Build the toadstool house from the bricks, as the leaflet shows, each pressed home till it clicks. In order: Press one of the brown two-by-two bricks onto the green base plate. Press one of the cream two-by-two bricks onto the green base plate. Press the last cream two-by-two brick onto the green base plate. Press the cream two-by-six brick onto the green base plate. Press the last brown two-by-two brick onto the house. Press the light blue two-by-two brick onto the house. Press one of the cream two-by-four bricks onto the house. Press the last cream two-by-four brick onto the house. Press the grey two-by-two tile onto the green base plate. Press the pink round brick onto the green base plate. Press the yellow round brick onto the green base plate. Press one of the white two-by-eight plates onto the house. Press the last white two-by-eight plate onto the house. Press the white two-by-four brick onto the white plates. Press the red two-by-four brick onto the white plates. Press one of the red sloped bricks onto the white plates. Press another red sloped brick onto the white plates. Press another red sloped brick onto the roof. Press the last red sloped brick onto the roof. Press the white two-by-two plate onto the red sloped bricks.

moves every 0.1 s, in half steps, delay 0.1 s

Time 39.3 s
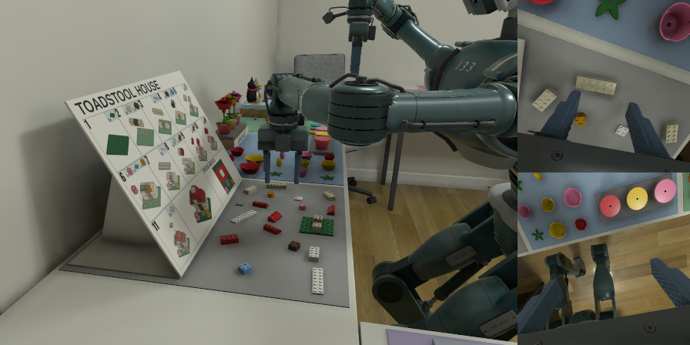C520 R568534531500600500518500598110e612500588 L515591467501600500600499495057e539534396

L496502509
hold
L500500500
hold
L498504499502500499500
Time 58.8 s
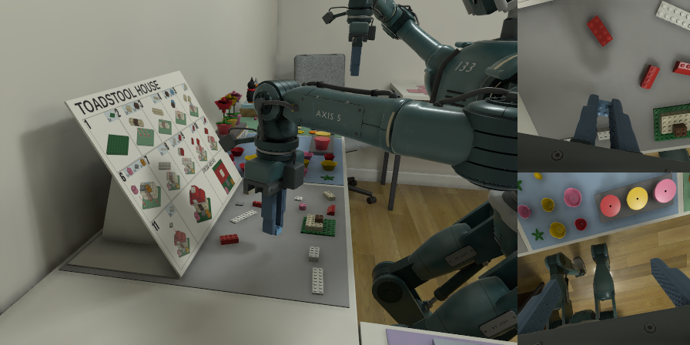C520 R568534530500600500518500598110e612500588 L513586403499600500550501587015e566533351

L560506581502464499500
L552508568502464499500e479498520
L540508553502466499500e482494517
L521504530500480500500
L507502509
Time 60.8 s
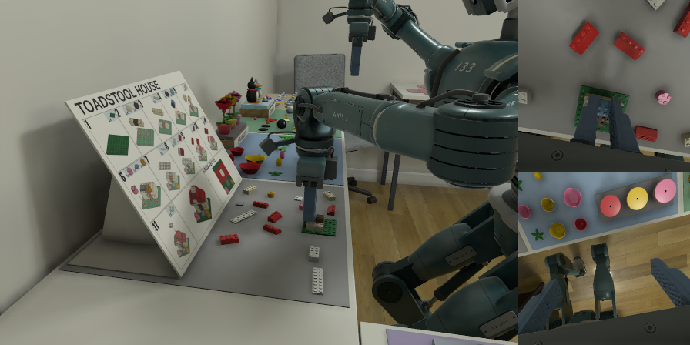C520 R568534531500600500518500598110e612500588 L527591422500600501519499598015e562534354

L499520498
L499524498
hold
hold
L501512496
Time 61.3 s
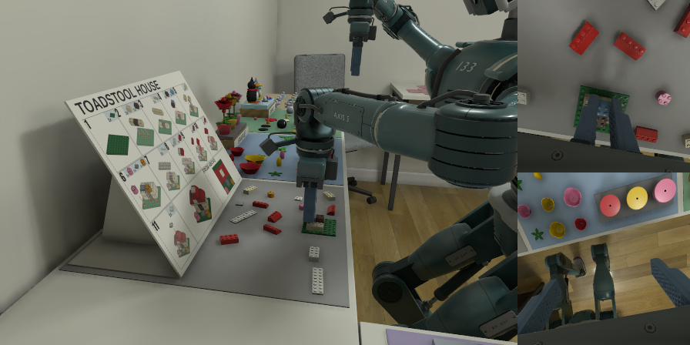C520 R568534530499600500518500598110e612500588 L527591422499600501519499598015e562534354

L501504496499500498510
L501502498499500498506
L499502498
hold
hold
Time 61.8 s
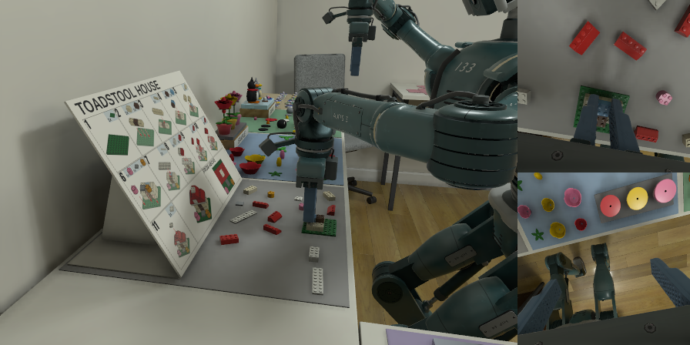C520 R568534530500600500518500598110e612500588 L527591421500600501519499598015e562534354

hold
hold
hold
L500496500
L500484500
L497474505500502500520
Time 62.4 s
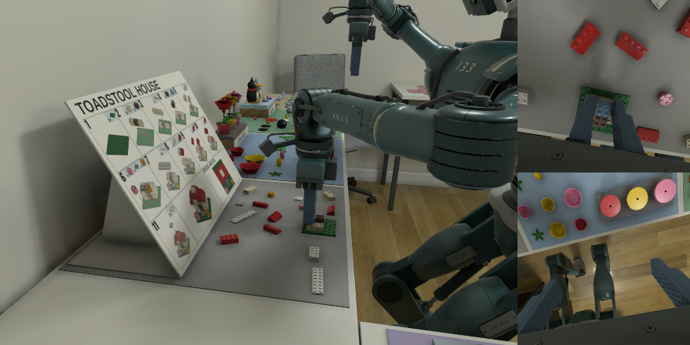C520 R568534530500600500518500598110e612500588 L527591421500600501519499598021e562534354

L481476528500510500500
L461484554500518500500
L448494575500524500500
L441502585500524500500e440492583
L440506589501524502500
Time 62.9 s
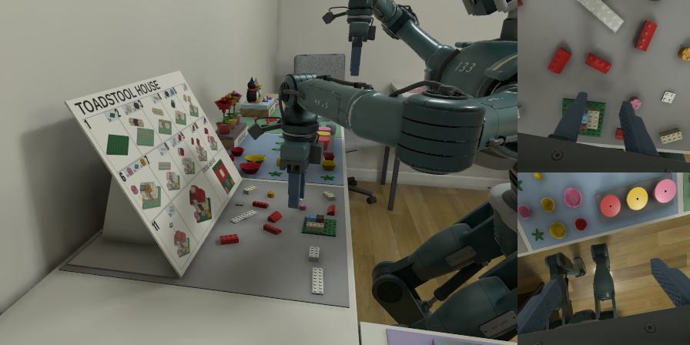C520 R568534530500600500518500598110e612500588 L520586432500600501530499595041e553533364

L438504590501524502500
L439506587501524502500
L441510585501524502500
L451518570501524502500
L466524549500522500500
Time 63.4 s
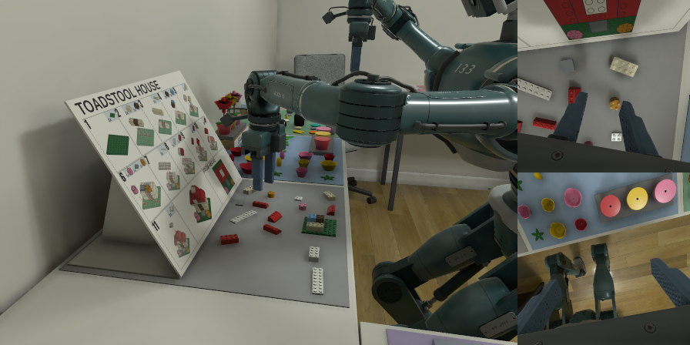C520 R568534530500600500518500598110e612500588 L502588457500600500553500585041e540533394

L482518526500514500500
hold
hold
hold
hold
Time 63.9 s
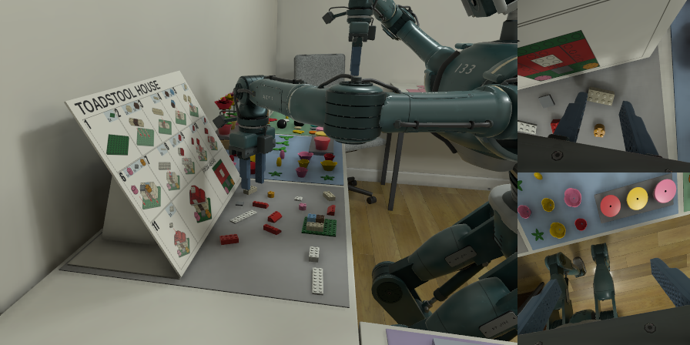C520 R568534530500600500518500598110e612501588 L499591462500600500560500580041e539535398

hold
L497504497502500501500
L495510495
L496516495
L498518499
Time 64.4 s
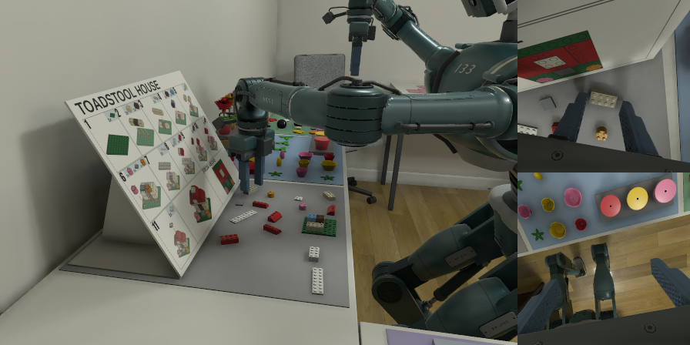C520 R568534530500600500518500598110e612501588 L498593461499600501560499580041e539535398

L500512500
hold
hold
L500500500500500500460
hold
hold
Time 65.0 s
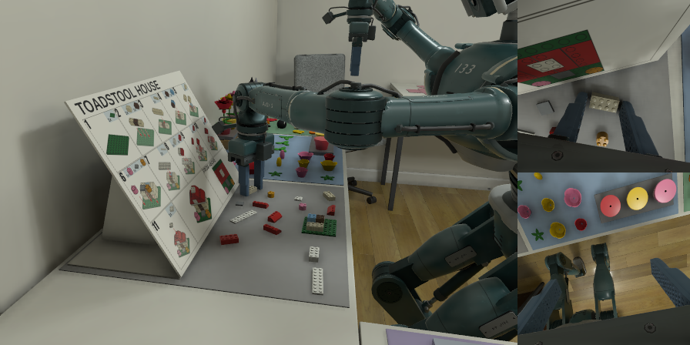C520 R568534530500600500518500598110e612501588 L498595461499600501560499580035e539537398

hold
L500498500
L500482500
L501464498500502500500
L508460485500516500500e503474482
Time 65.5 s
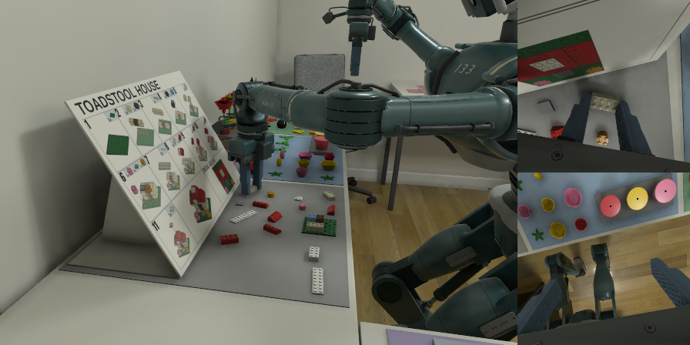C520 R568534530500600500518500598110e612501588 L498593461499600501560499580031e539536397

L519466470500530500500
L529478457498536501500
L537490446498536501500
L540496441500536500500
L540500441500536500500
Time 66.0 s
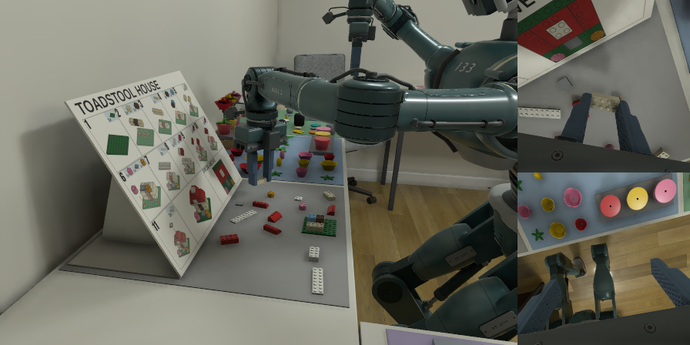C520 R568534530500600500518500598110e612500588 L505586451499600501580501560031e543532383

L540504443500536500500
L540504441499536498500
L540502441499536498500
L540502441498536501500
L540502441498538501500
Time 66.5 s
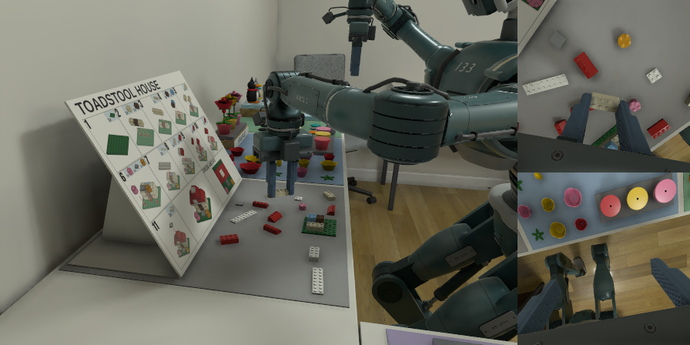C520 R568534530500600500518500598110e612500588 L516586435499600501596500529031e552533366

L540502443499536498500e543494446
L540502443499536498500
L538502444500536500500
L532504452500536500500
L525506464500534500500
